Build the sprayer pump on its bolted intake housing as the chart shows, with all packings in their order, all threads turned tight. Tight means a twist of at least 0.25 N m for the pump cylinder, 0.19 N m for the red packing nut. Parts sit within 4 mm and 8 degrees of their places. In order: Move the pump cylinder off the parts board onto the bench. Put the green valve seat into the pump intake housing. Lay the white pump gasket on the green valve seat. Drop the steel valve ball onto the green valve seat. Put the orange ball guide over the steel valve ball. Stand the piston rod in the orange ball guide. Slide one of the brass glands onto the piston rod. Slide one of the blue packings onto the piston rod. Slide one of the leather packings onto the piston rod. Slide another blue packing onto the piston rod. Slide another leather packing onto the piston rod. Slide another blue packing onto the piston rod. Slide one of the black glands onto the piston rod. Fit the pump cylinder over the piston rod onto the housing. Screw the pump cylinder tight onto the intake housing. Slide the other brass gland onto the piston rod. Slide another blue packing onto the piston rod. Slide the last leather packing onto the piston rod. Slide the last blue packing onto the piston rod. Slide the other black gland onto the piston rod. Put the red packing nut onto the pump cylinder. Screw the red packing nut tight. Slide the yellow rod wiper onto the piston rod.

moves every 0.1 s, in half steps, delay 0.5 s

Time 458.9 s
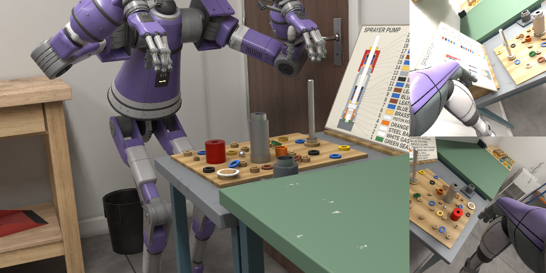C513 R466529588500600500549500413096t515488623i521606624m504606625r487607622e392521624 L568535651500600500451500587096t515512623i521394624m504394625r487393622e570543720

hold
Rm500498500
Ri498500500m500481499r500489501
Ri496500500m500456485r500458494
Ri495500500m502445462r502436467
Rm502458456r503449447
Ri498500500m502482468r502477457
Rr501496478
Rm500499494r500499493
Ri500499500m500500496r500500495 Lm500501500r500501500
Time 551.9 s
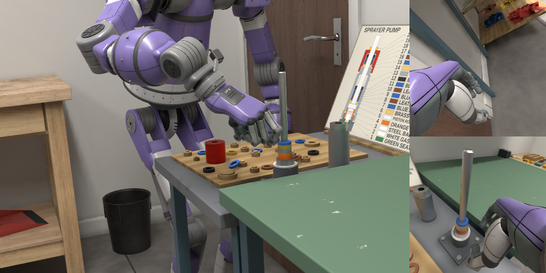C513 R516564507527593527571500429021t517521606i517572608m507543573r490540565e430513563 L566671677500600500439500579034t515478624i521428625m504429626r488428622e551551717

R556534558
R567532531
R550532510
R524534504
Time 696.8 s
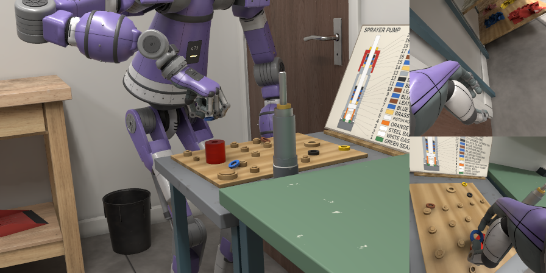C513 R499554563509598519590500456011t518528607i517564608m506544565r490541557e399495576 L566671677500600500439500579034t515478624i521428625m504429626r488428622e551551717

R540426426500508500500
R547446414500510500500
R551468405500512500500
R554492400498514500500
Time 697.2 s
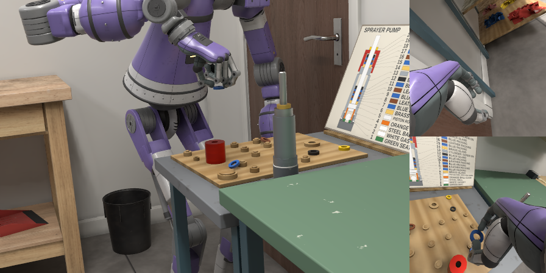C513 R505536552510598518588500452012t518528607i517564608m506545563r490542556e407499570 L566671677500600500439500579034t515478624i521428625m504429626r488428622e551551717

R555510398498514500500
R555520398498514500500
R550522403498512500500
R542520418496510499500
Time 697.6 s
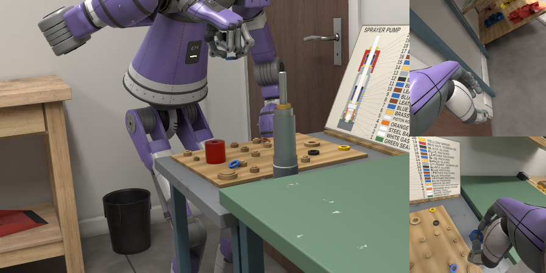C513 R513522536511598518584500446012t518528607i517564608m506545563r489543556e424504562 L566671677500600500439500579034t515478624i521428625m504429626r488428622e551551717

R531516441496508499500
R515510468
hold
hold
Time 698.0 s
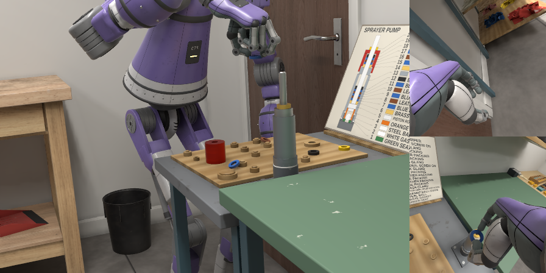C513 R526524512512598518579501438012t518528607i517564608m506545563r489543556e443504557 L566671677500600500439500579034t515478624i521428625m504429626r488428622e551551717

hold
hold
R506502507
R514504513t498504497
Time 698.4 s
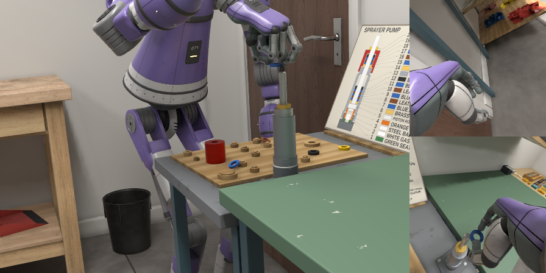C513 R530526504513598516576500436012t518528607i517564608m506545563r489543556e451503556 L566671677500600500439500579034t515478624i521428625m504429626r488428622e551551717

R514506515
R512508514
R508510508
R503512503
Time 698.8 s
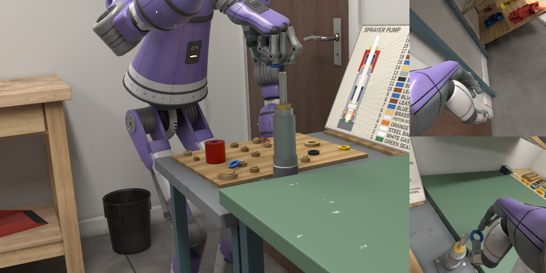C513 R530526504513598516576500435012t518528607i517564608m506545563r489543556e450504556 L566671677500600500439500579034t515478624i521428625m504429626r488428622e551551717

R500514500
R500516500502502500500
R500522500507502494500
R500534500512500489500
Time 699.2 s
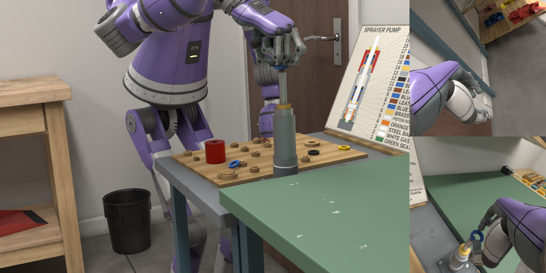C513 R533527507513598516576500435012t517528607i517565608m506545563r489543556e451505556 L566671677500600500439500579034t515478624i521428625m504429626r488428622e551551717

R498550499514500488500e492520508
R500556498512500489500e494520508
R500548498509500494500
R500532500
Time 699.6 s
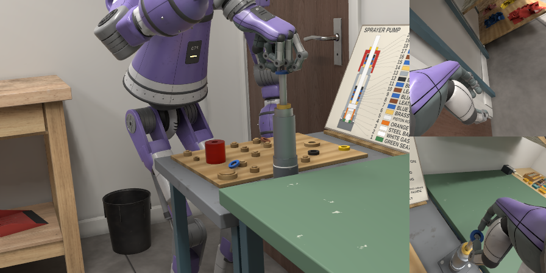C513 R533530507514598517576500435011t517528607i517565608m506545563r489543556e450507557 L566671677500600500439500579034t515478624i521428625m504429626r488428622e551551717

R500514500
hold
hold
hold
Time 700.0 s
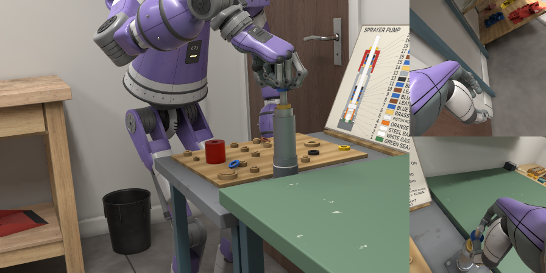C513 R533540507522594525576500435011t517528607i517565608m506545563r489543556e449511559 L566671677500600500439500579034t515478624i521428625m504429626r488428622e551551717

R500502500t500502499i501496499
R500504500t500501500i500499500
Rt500499500i500501500
R500502498t500498500i500502500
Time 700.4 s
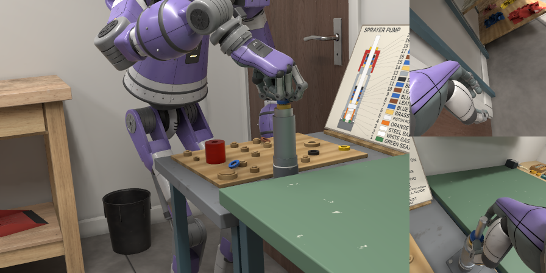C513 R533543508522594526576500435011t517528607i517565608m506545563r489543556e449512559 L566671677500600500439500579034t515478624i521428625m504429626r488428622e551551717

R492498492t500497500i500503500
R482496484t499493501i499507499m500499505r500498504
R463494482t500495500m500500506r501497506
R446498491m500500506r501498508
R429506520499500502500m500500506
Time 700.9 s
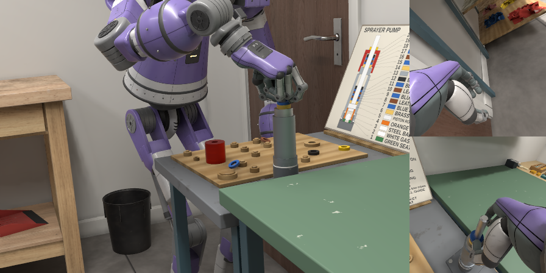C513 R533544507522594526576500435013t517527607i517565609m506545563r489543556e449512559 L566671677500600500439500579034t515478624i521428625m504429626r488428622e551551717

R419514547497500505500m500499505r500500504
R415522564497500505500m500499504
R425524572497498505500r500500502
R444526582498498507500
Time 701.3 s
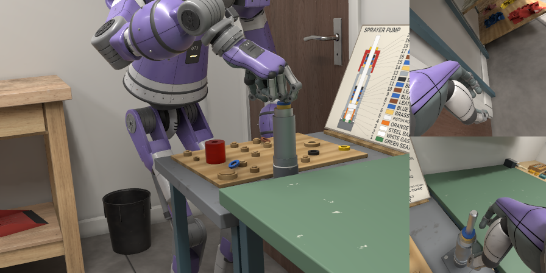C513 R524543505522594526576500435022t517521607i517572608m506544569r490540563e445511559 L566671677500600500439500579034t515478624i521428625m504429626r488428622e551551717

R463530593498498509500
R491532599496498509500
R513534602497498511500e478496512
R527534602497500511500
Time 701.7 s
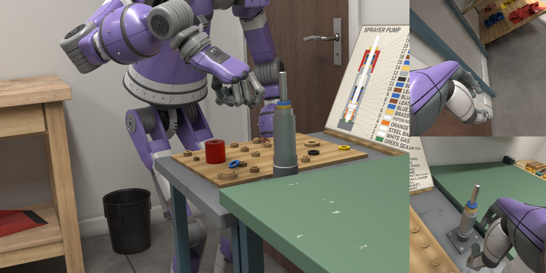C513 R509547516519595523576501435021t517521607i517572608m506543574r490540565e424512566 L566671677500600500439500579034t515478624i521428625m504429626r488428622e551551717

R533534601497500511500
R534532599496498509500
R534532599494498510500
R533532599494500510500
